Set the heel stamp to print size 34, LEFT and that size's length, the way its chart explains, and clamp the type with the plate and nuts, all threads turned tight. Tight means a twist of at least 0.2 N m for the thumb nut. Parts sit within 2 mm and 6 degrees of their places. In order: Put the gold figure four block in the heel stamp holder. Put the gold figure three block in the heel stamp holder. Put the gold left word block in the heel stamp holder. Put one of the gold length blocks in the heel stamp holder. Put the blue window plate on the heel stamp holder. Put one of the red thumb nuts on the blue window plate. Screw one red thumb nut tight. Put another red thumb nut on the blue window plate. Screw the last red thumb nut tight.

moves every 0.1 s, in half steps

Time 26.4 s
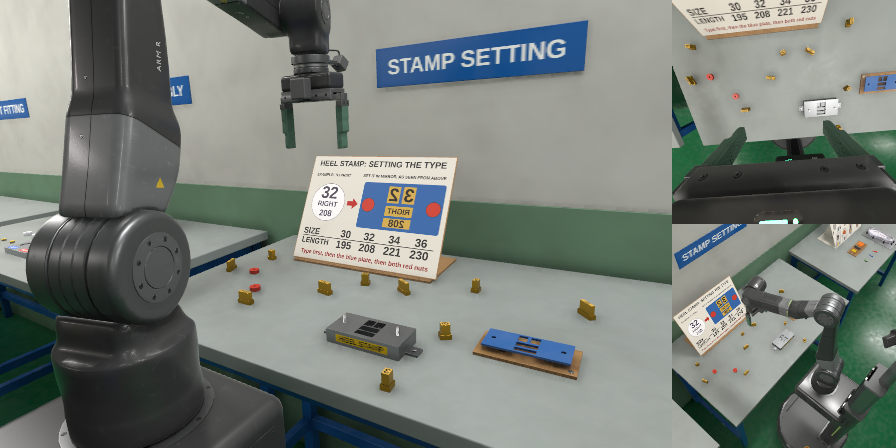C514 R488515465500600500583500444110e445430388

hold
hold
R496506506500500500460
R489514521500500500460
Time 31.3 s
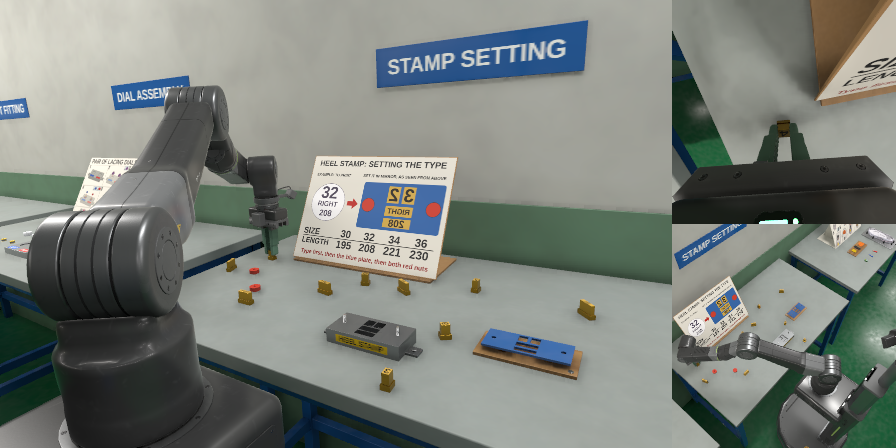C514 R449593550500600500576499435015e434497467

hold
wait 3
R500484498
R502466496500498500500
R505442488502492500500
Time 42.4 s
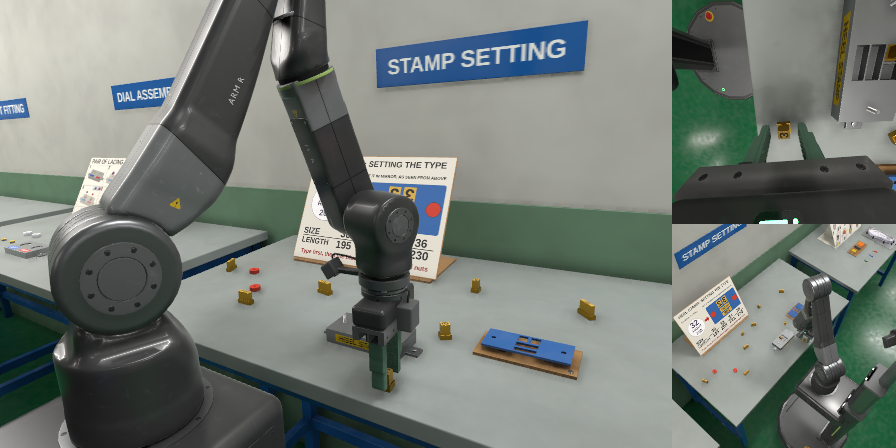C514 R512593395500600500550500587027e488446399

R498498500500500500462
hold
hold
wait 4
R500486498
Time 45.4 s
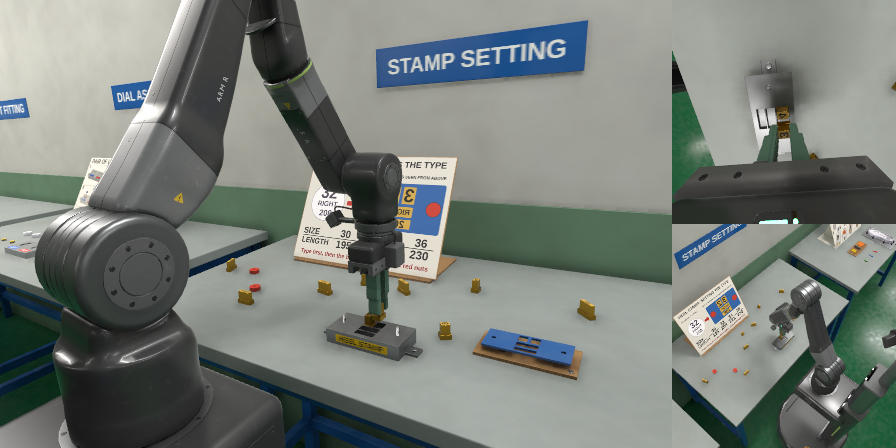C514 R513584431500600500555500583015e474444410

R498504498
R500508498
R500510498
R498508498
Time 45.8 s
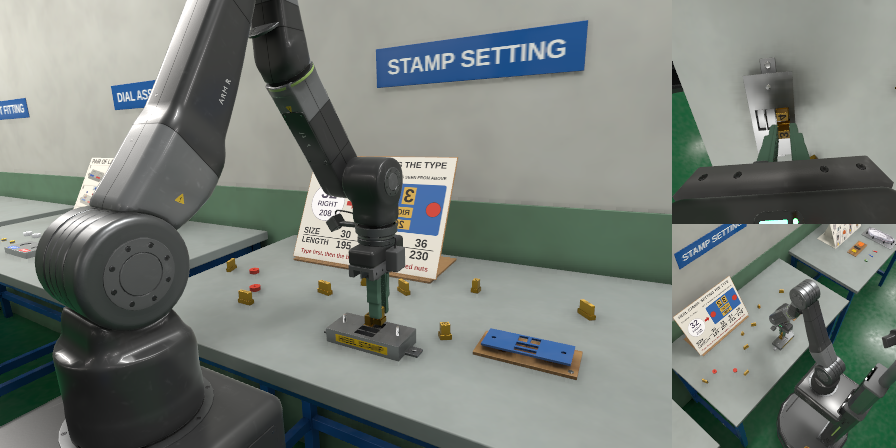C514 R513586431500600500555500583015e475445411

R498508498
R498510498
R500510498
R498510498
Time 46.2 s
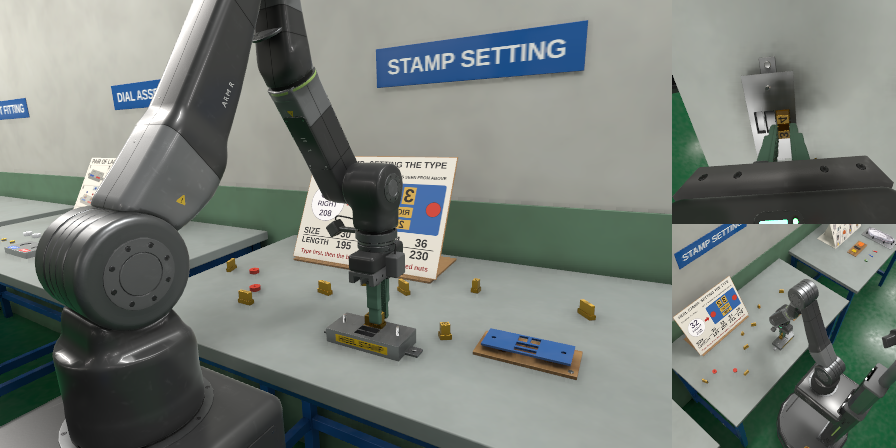C514 R513588431500600500555500583015e476446413

R498508500
R498506500
R500504498
hold
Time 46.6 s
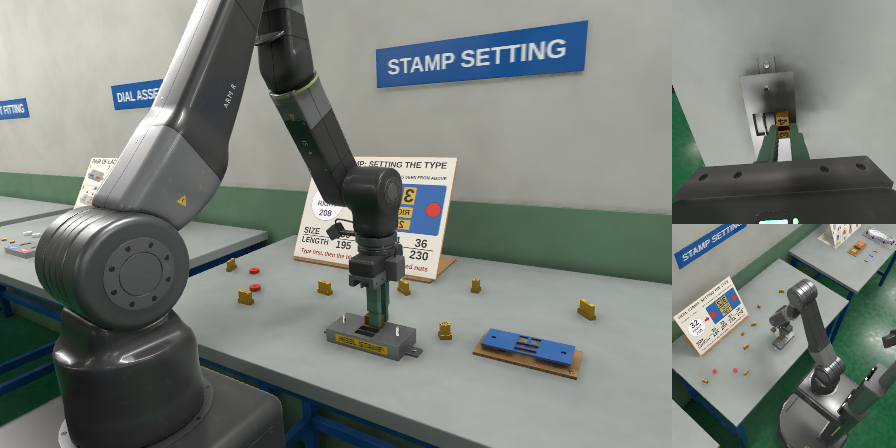C514 R513589431500600500555500583015e477447414

hold
R498502498500500500510
hold
hold
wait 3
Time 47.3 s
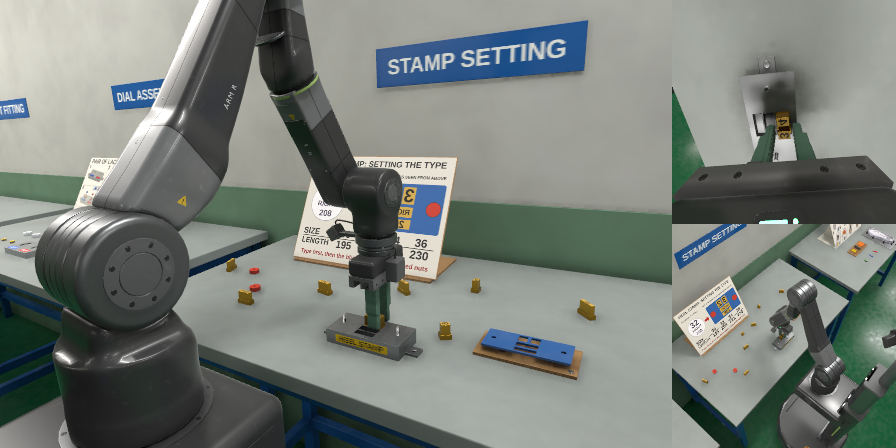C514 R513590431500600500555500583025e477447414

hold
hold
R500486500
R498474500500502500532
R494464504500508500500
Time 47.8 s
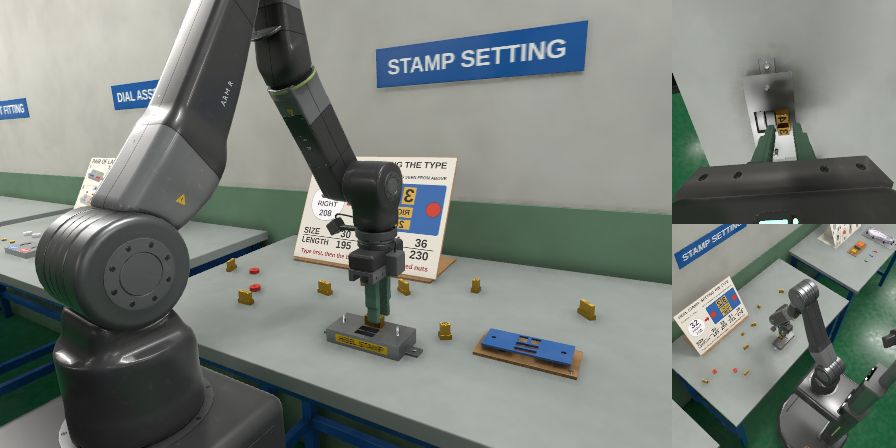C514 R513586431500600500556500583025e476446412

R491460515500514500500
R482464535500528500500
R473472554500544500500
R470480564500556500500
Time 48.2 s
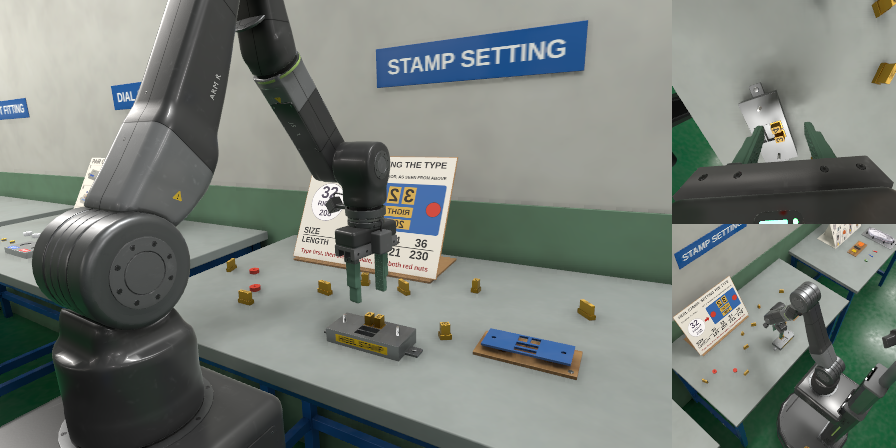C514 R508579441500600500576500565057e469442411

R468484566500562500500
R468488566500566500500
R468492564502570500500
R468494562502570500500
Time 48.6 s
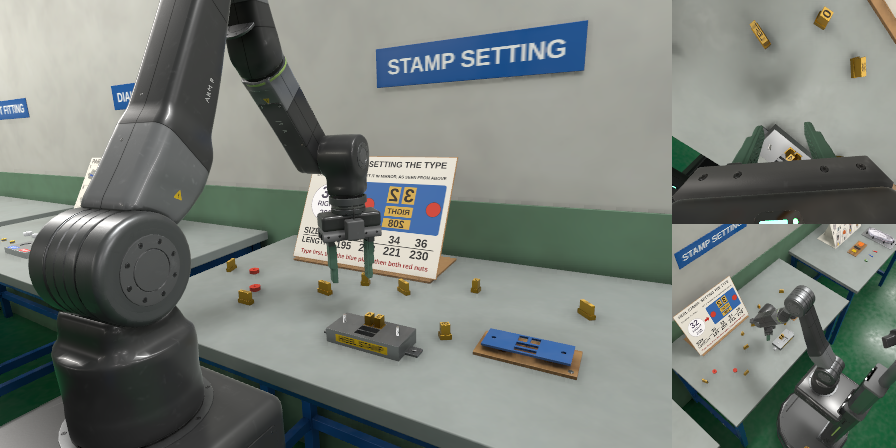C514 R501577455501600500598499519057e463443416

R470496562500570502500
R470496562500570502500
R470496562502568500500
R468498562502566500500
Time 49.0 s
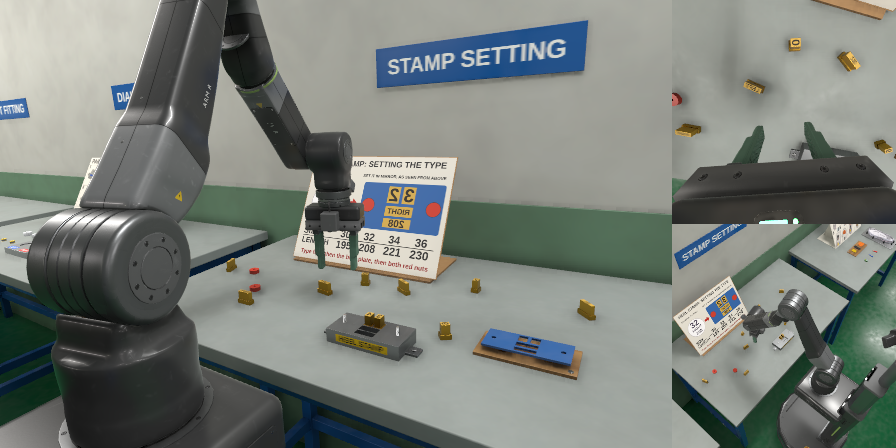C514 R495576470500600500594500467057e459446422

R468502564500562500500
R471504560500554500500
R475508552502542500500
R480516537502530500500
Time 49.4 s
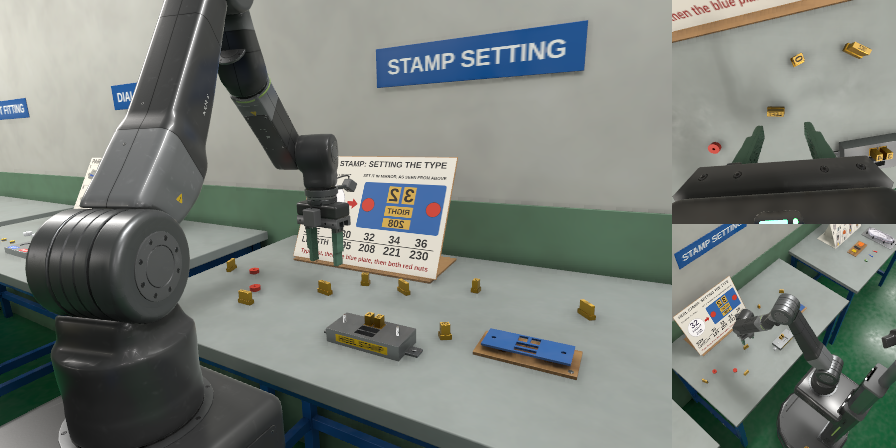C514 R489578483501600500575499434057e456450429

R487524523500520502500
R495524510
R498518502502502500500
R498508498
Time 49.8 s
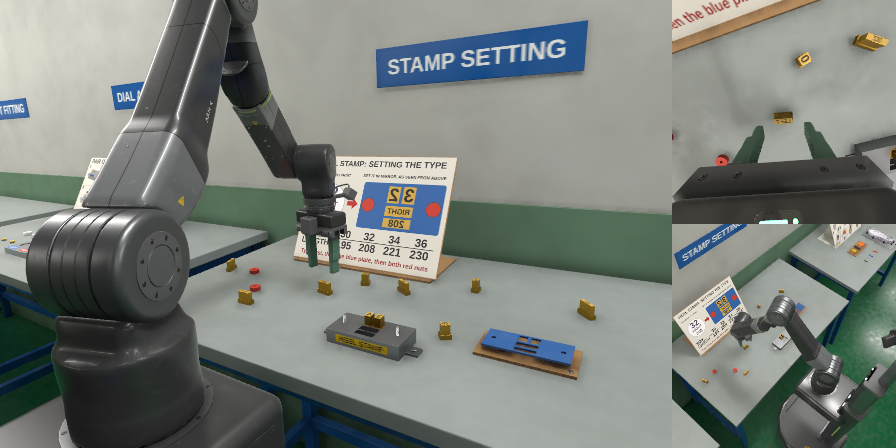C514 R487583485500600500571500429057e456453434

hold
hold
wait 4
R502500496
hold
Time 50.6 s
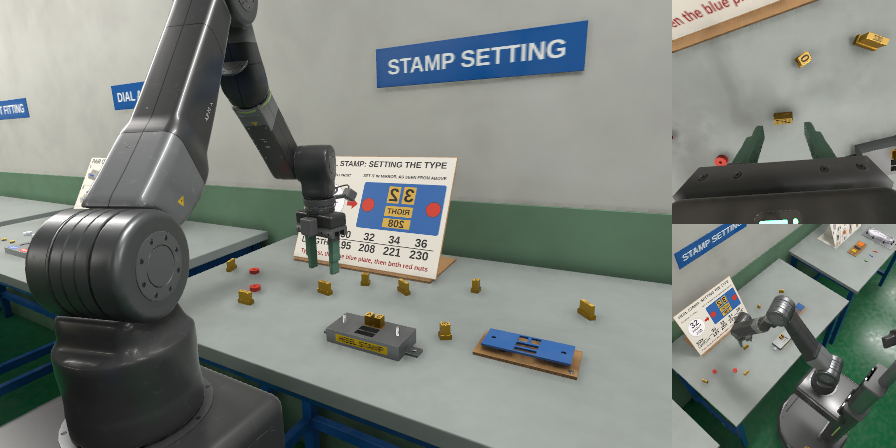C514 R488583485500600500571500430057e456454434

hold
R500498498
hold
R500500498
R498512498
R496526498500502500500
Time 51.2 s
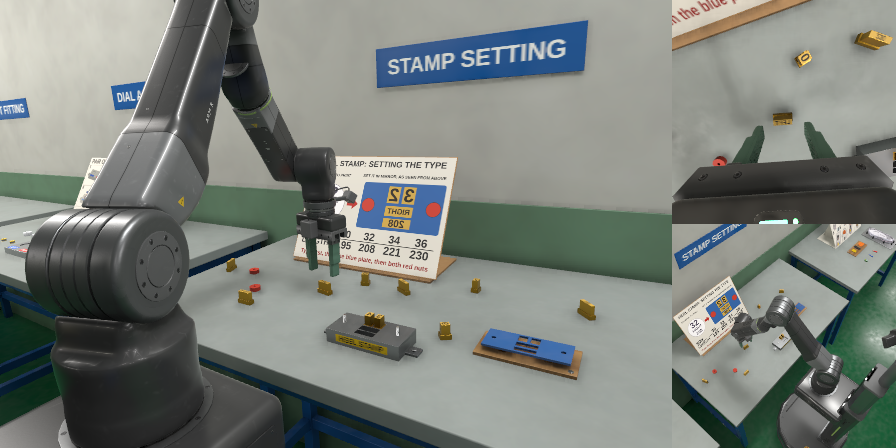C514 R487585485500600500571500429057e456454434

R498536500
R500538500
R500530498
R500518498
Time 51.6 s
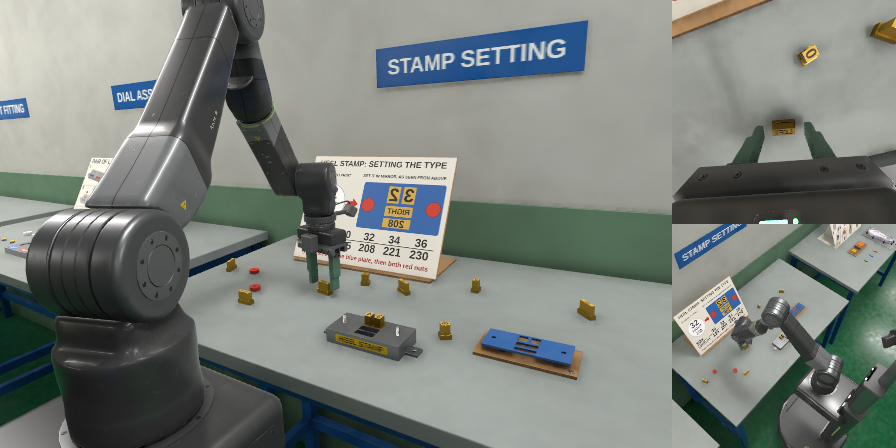C514 R487593485500600500570500429057e458459439

hold
R500500498
R500498498500500500460
R500498498500500500460
R500498498500500500460
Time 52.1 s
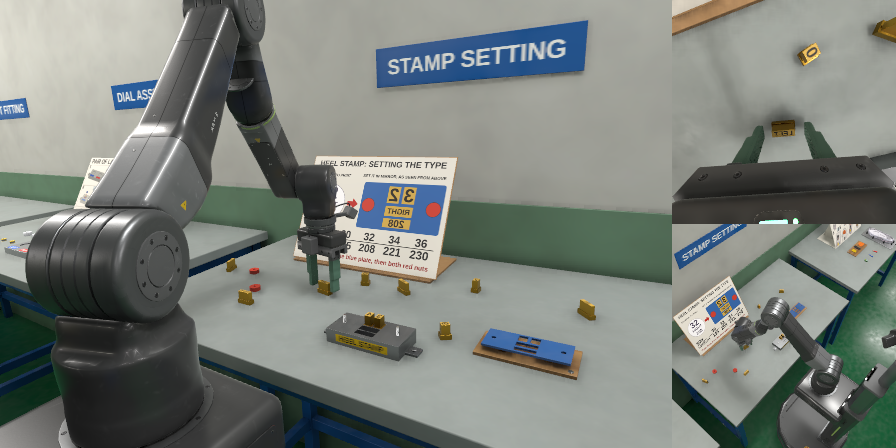C514 R487593485500600500570500429057e458459440

hold
R500498498500500500460
R500498498500500500469
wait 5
R500488498
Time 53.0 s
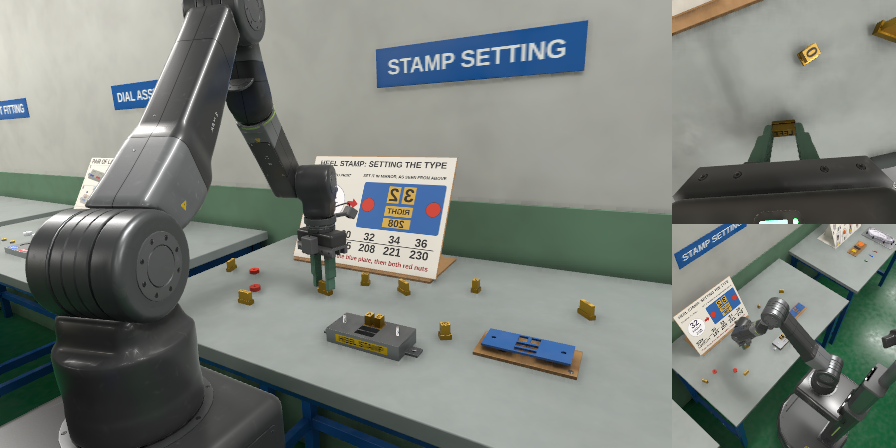C514 R487593485500600500570500429030e458459440

R500472496
R501450490500498500500
R507434480500496500500
R516434457500494500500
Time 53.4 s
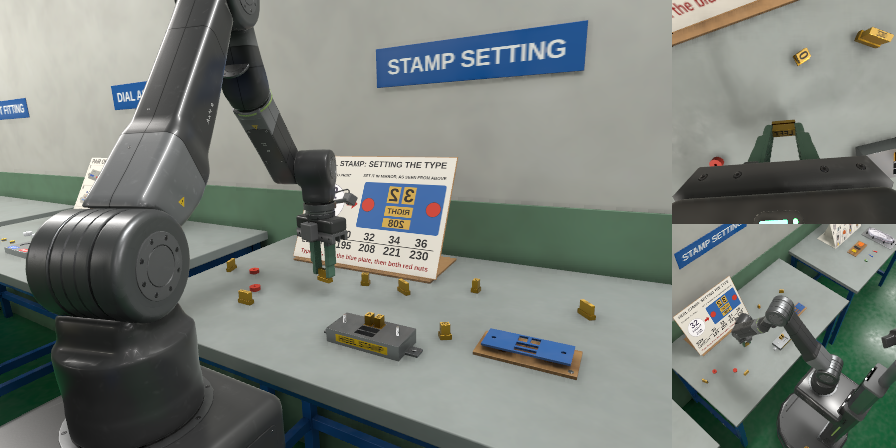C514 R488584483500600500572500430030e457453433

R524444432500494500500
R533458408500492500500
R538472392500488500500
R541484383500488500500
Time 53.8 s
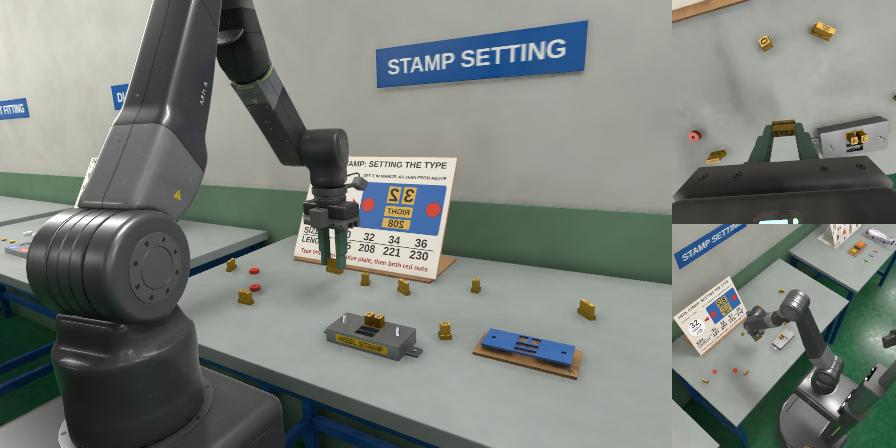C514 R495574464500600501576500435030e459443418

R541494383498488500500
R539502386498488500500
R538508394500490498500
R533514408500492498500
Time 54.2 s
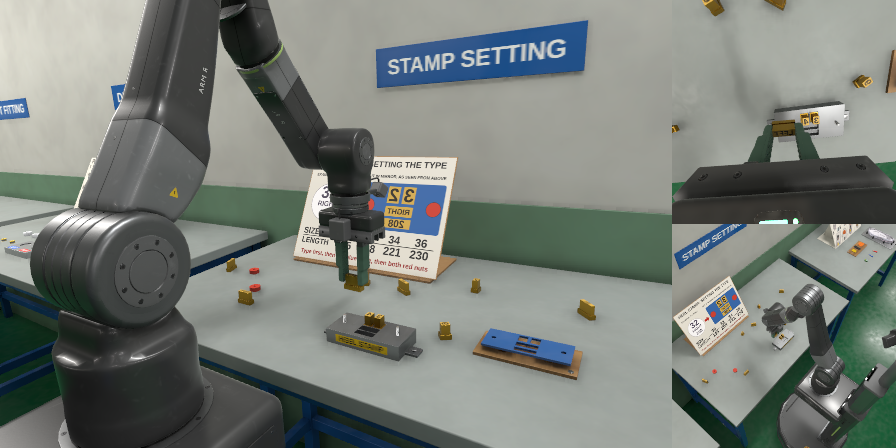C514 R504574439500600501581501442030e464439407

R526520426498494498500
R517530453498496500500
R509538475
R503532490
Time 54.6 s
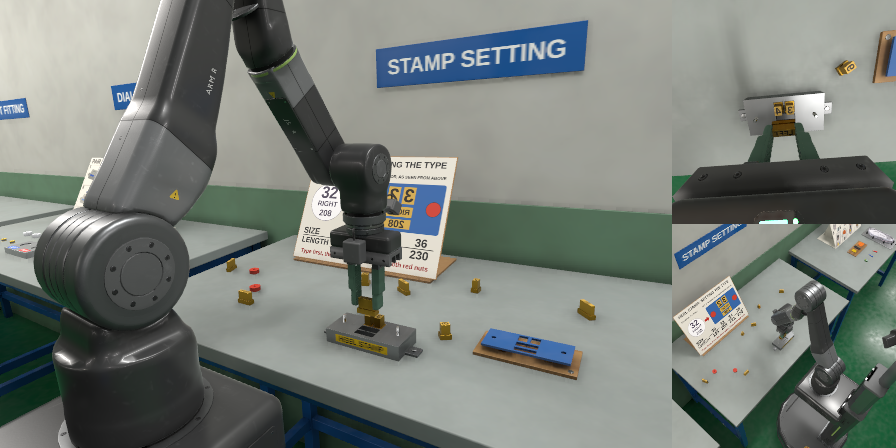C514 R508581428499600500583501445030e470441407

R500520496
R498508498
hold
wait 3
R498498500
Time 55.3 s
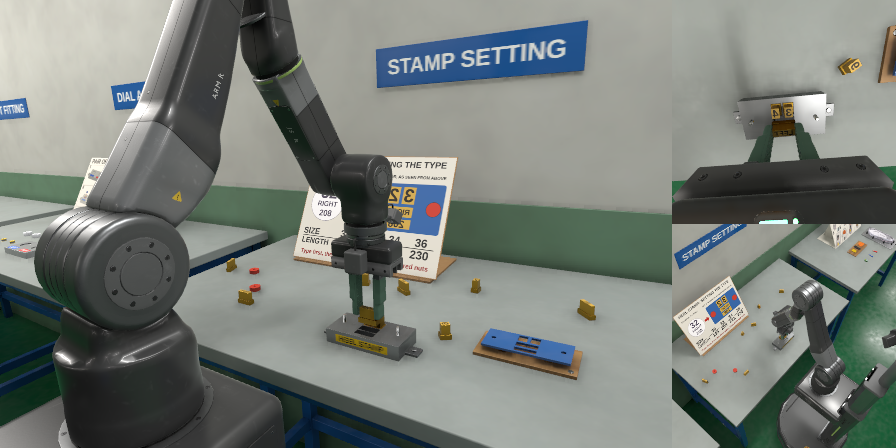C514 R508584428500600500583500445030e472442409

R496498500
hold
hold
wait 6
R500502498
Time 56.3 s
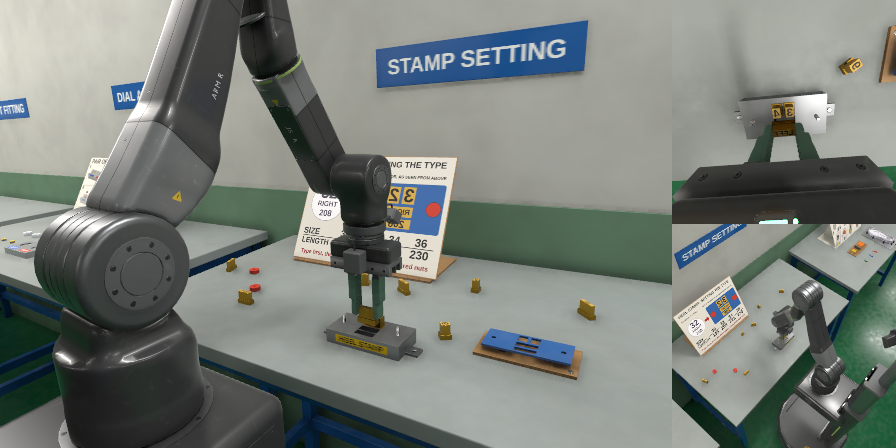C514 R508584428500600500583500445030e471442409

R500506498
R500508500
R500508500
R500510500
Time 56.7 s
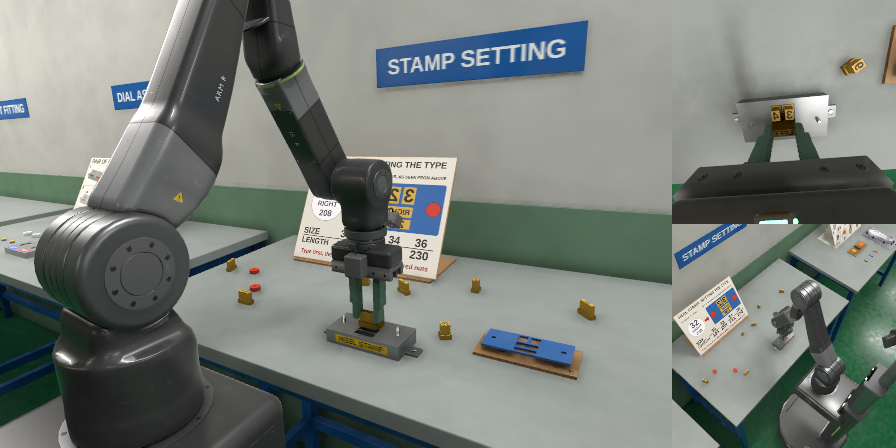C514 R508586428500600500583500445030e473443410

R498510498
R498510498
R498508498
R500508498
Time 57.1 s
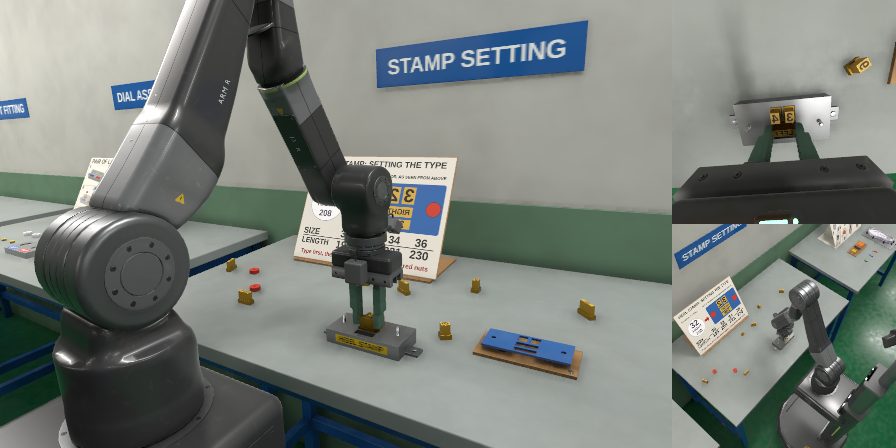C514 R508588428500600500583500445030e474445412

R500508498
R498506500
R498502500
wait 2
R498502498500500500510
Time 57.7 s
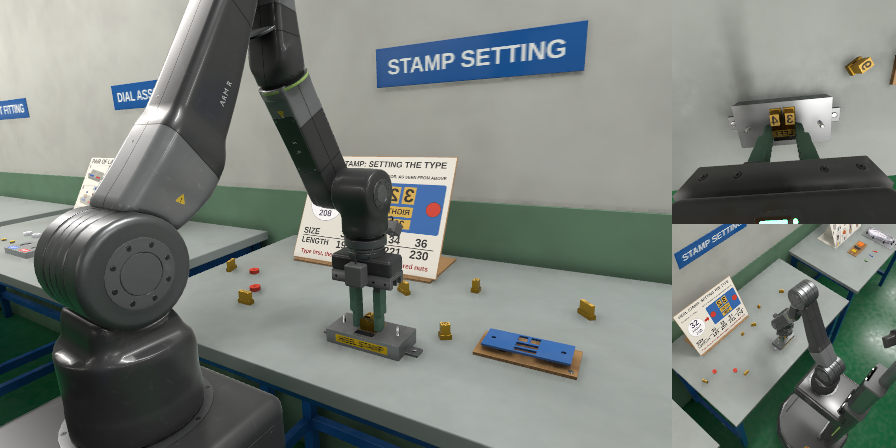C514 R508589428500600500583500445030e475446413

hold
hold
hold
hold
hold
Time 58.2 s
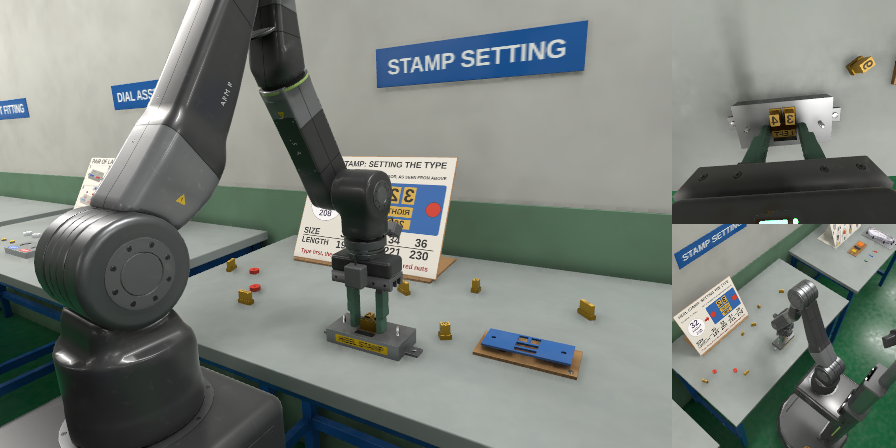C514 R508590428500600500583500445040e475446413

R500484500
R502470500500500500517
R514458501500502500500
R534450502500508500500
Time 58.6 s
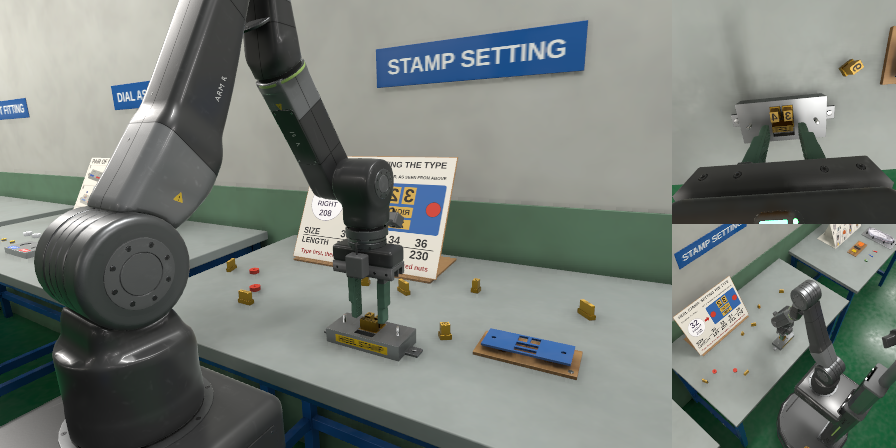C514 R509584428500600500583500444044e473443409

R567458508500514500500
R597470514500520500500
R615482517500526500500
R621488517500530498500
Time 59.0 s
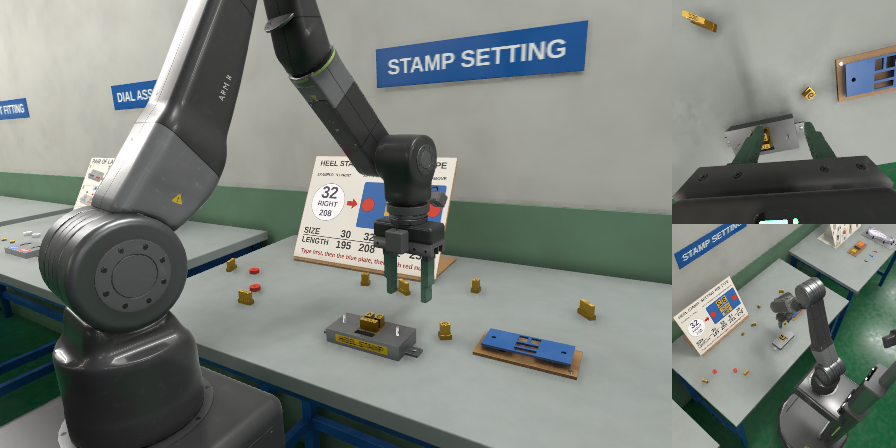C514 R529577431499600500574500432057e480444406

R621492515500532498500
R621494517500534500500
R621496517500536500500
R619498517500536498500
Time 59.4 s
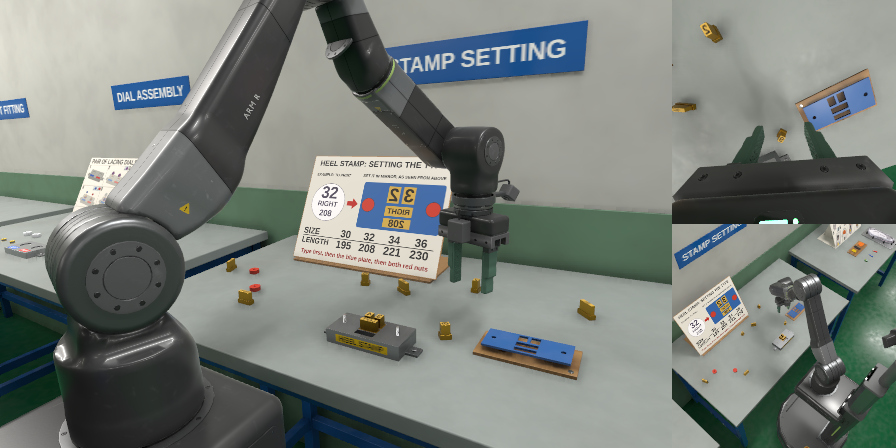C514 R557576435499600500553500415057e494454409

R619498515500536498500
R619496517502536498500
R619498517502532498500
R619502517500530498500
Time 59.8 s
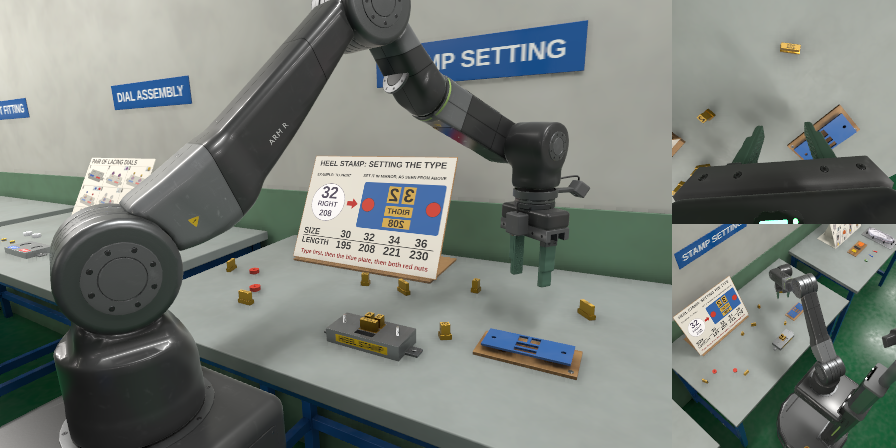C514 R584576439499600500529500404057e509469411

R611506516500526498500
R597508514500520498500
R573516512500514498500
R550524507502508498500
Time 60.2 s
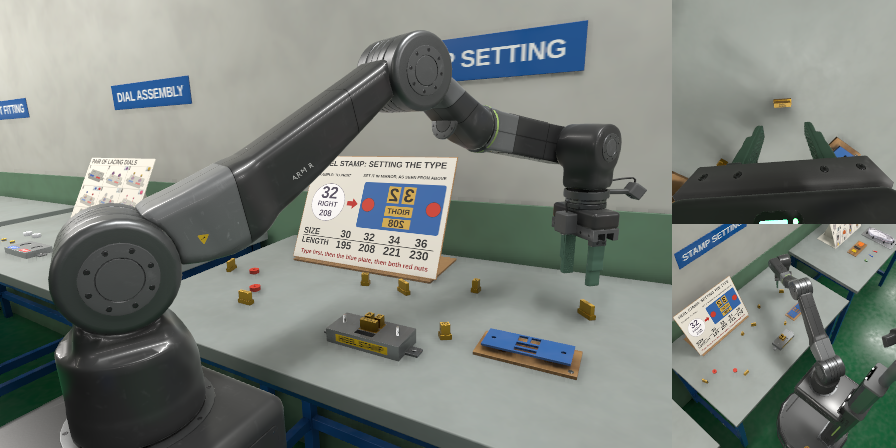C514 R606578442499600499513500401057e522490414

R524524505502504498500
R506520502
R498510500
hold
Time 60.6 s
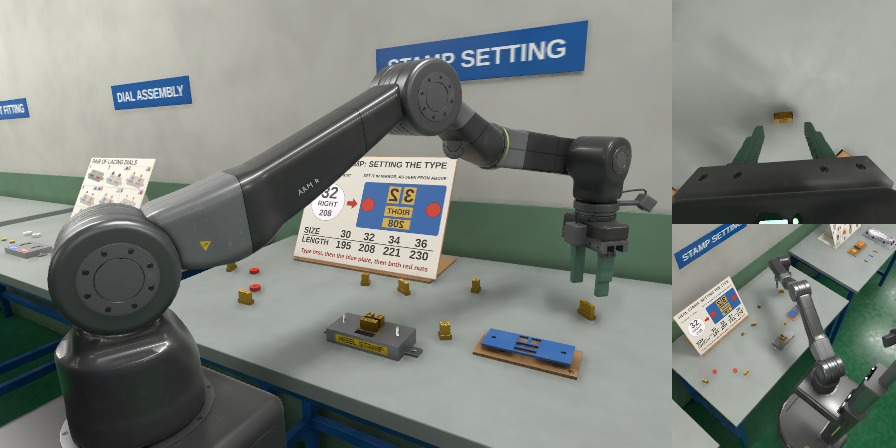C514 R609583442500600500511500401057e525496414

hold
hold
R496498500
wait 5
R496496500
hold
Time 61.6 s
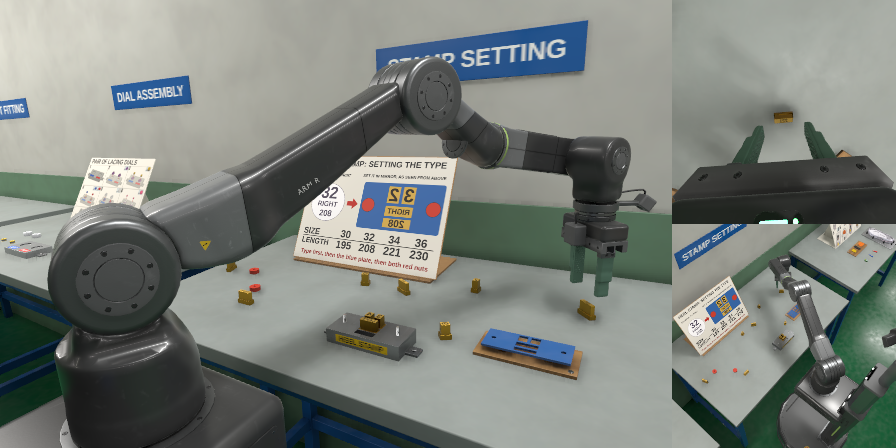C514 R609583442500600500511500401057e525495414

hold
hold
R498514500
R498528500
R498536500
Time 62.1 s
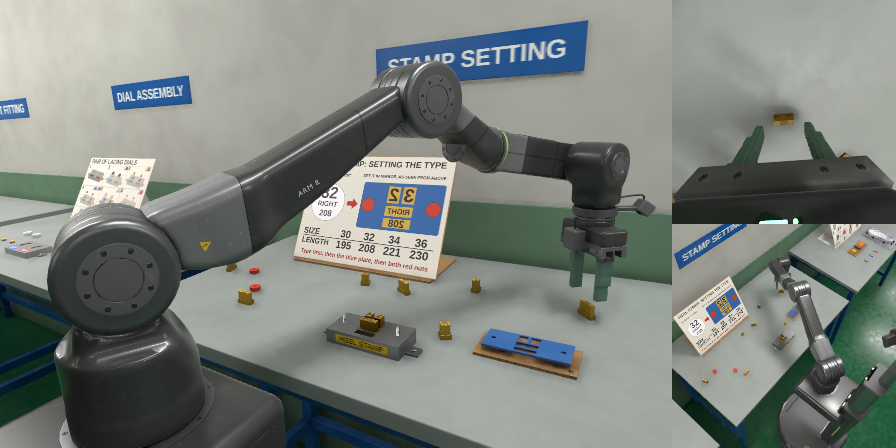C514 R609586442500600500511500401057e526497415

R498536500
R496530500
R496516500
R498506498
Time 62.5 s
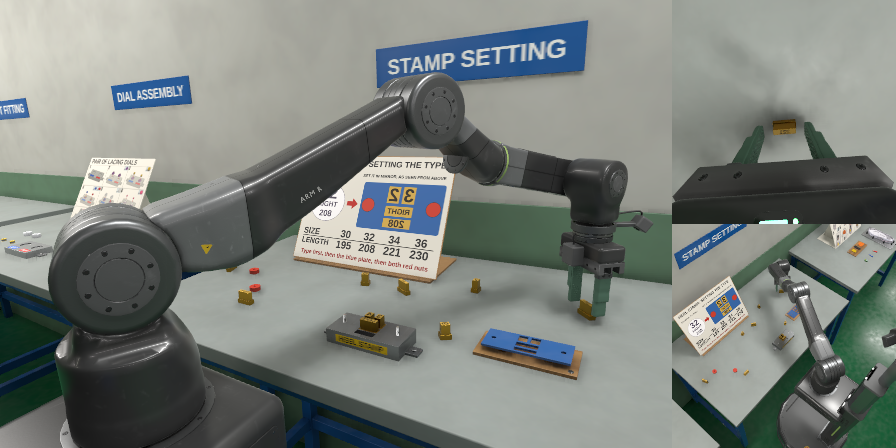C514 R609593443500600500511500401057e526501415

hold
hold
R496496500500500500460
R496496500500500500460
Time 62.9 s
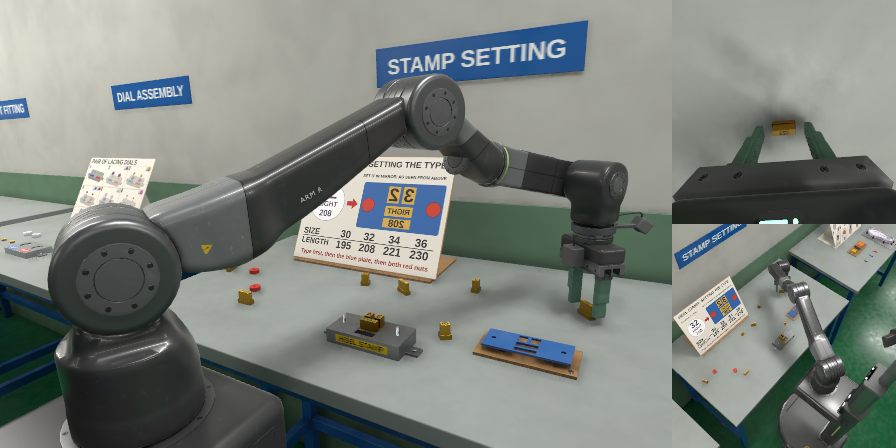C514 R609593442500600500511500401057e527501415

R498498500500500500460
hold
hold
R496498500500500500460
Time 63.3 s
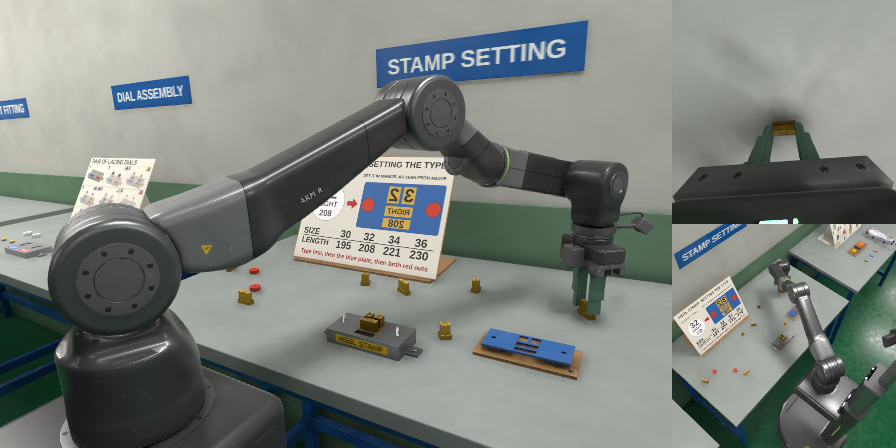C514 R609593442500600500511500401030e527501415

R496498500500500500490
R498496500500500500490
R498496498500500500490
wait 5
R498486500
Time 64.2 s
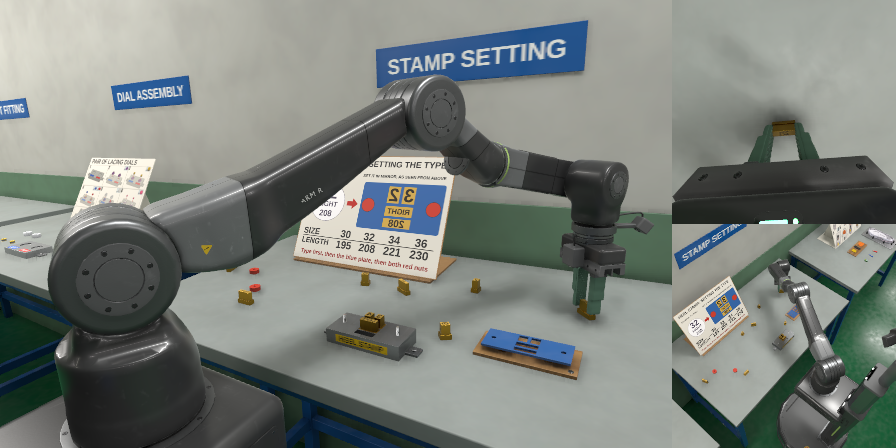C514 R609593442500600500511500401030e527501415

R496470500500498498500
R486446497500494498500
R472426496500490500500
R443424489500486500500
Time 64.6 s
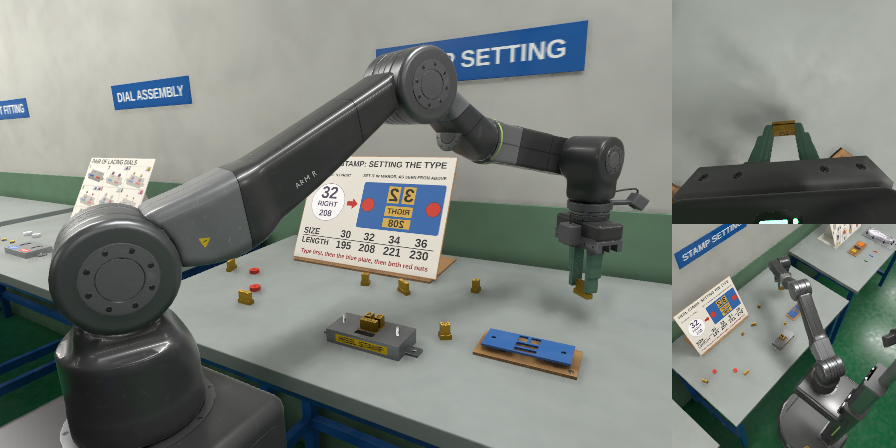C514 R605581442500600500517500401030e523492414

R413436485500482500500
R393452480500476500500
R383468479498474502500
R379484479498472502500
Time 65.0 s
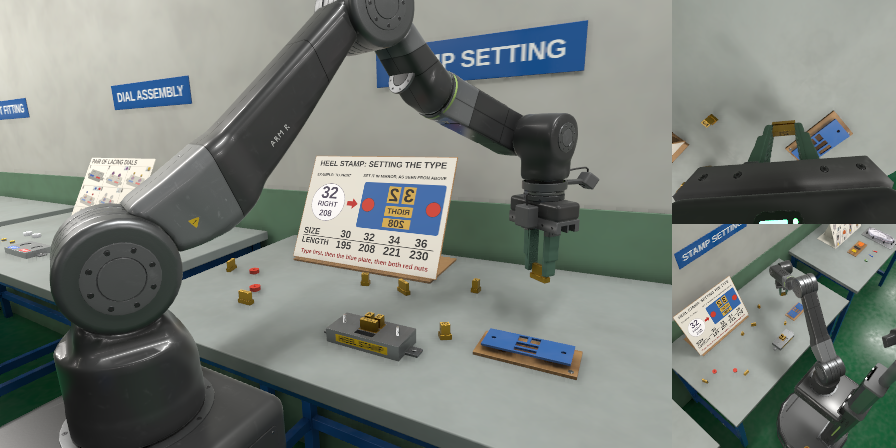C514 R581572438500600500535500406030e509468410

R379492479500470500500
R379496479500468500500
R380496477500468502500
R381498479500468502500
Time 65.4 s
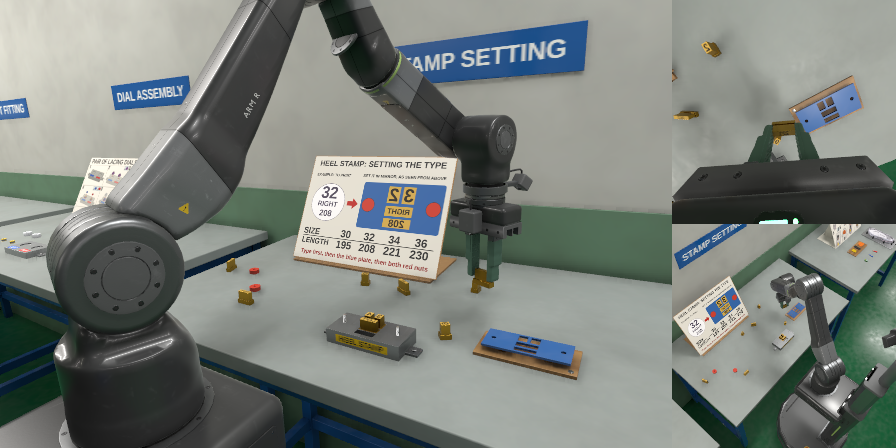C514 R555572433500600501556500417030e493452406

R381498479498468500500
R378500477498470500500
R378502477500472502500
R381504479500474502500
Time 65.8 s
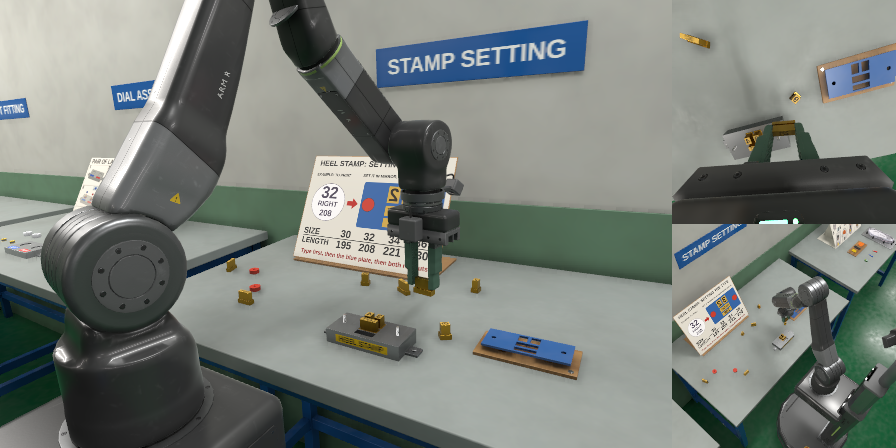C514 R528572428500600500574500433030e478442403

R385508481500476500500
R397516482500480500500
R415524483500486502500
R445536489500490502500
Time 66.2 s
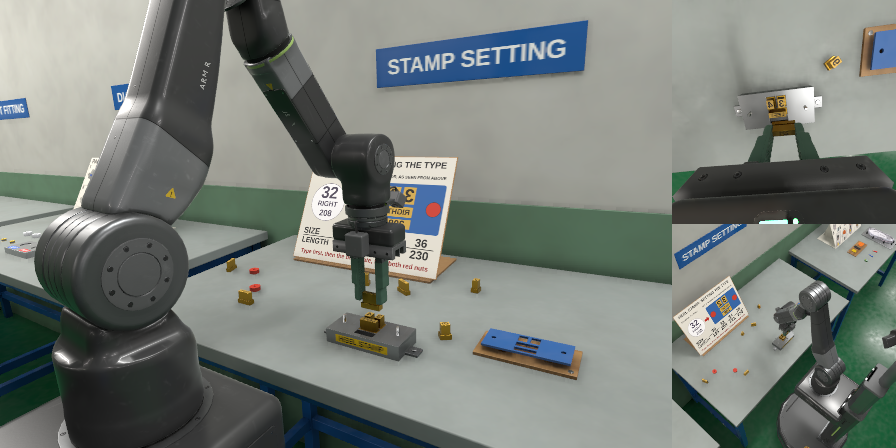C514 R508577425500600500582500443030e468438401

R472540494
R488534497500498500500
R496522500
hold
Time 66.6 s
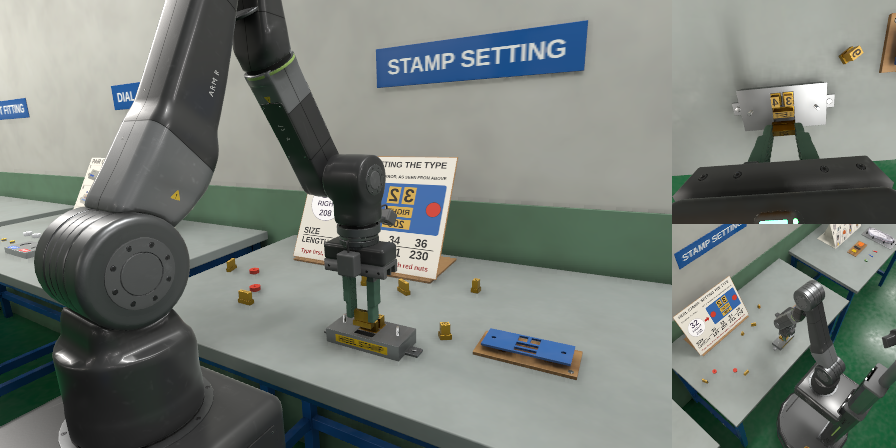C514 R505584424500600500583500445030e470441407

R500500498
R500498498
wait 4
R500500498
hold
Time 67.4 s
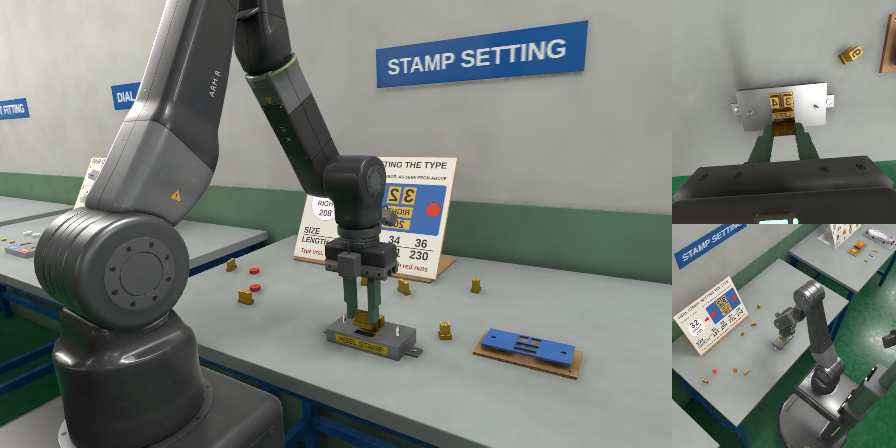C514 R506584424500600500583500445030e470441407

hold
R500498500
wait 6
R498500498
R498506498
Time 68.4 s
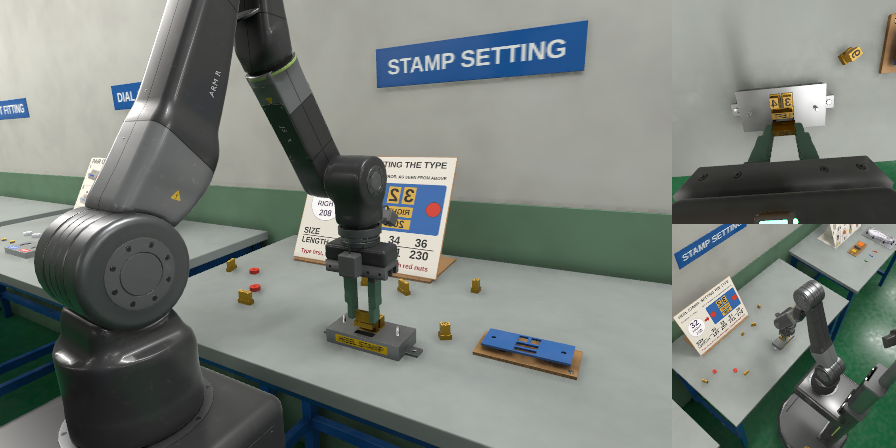C514 R506584424500600500583500445030e471441407

R498510498
R498510500
R498508500
R500508498
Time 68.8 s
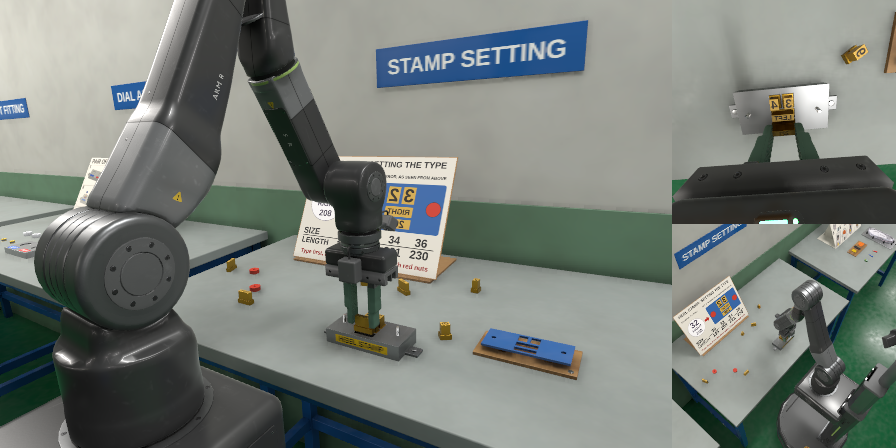C514 R506586424500600500583500445030e472443409

R500510498
R498510498
R498510500
R498508500
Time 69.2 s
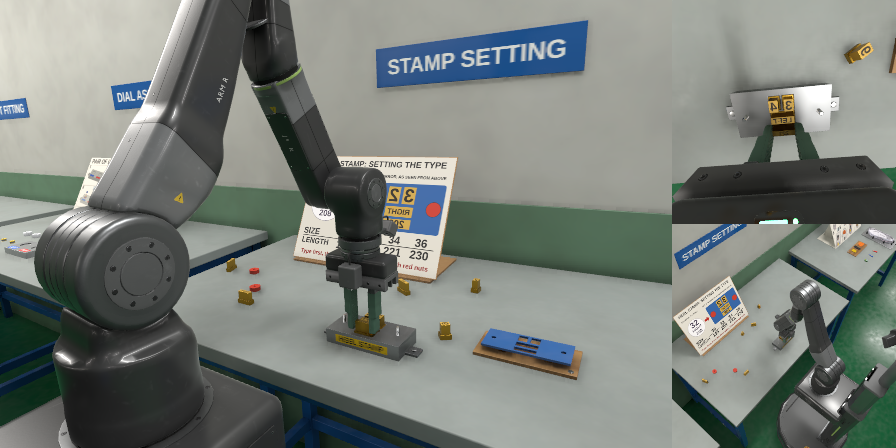C514 R506589424500600500583500445030e474444411

R500506498
hold
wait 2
R498500498500500500510
hold
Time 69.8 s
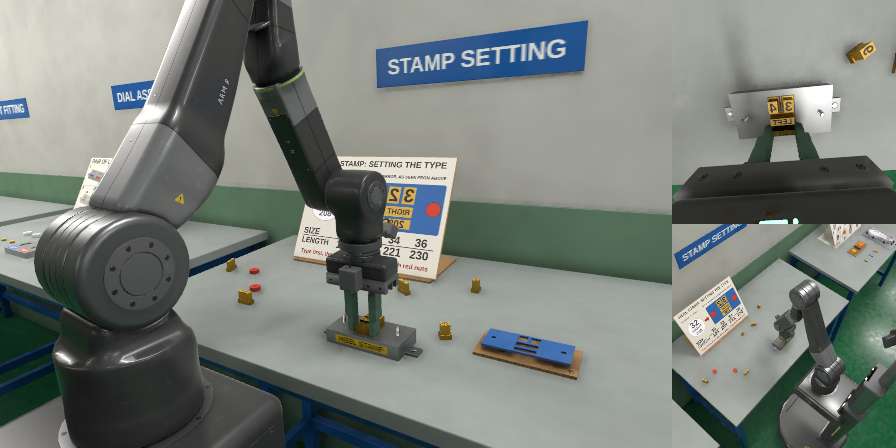C514 R506590424500600500583500445030e474445411

hold
hold
hold
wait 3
R500486500
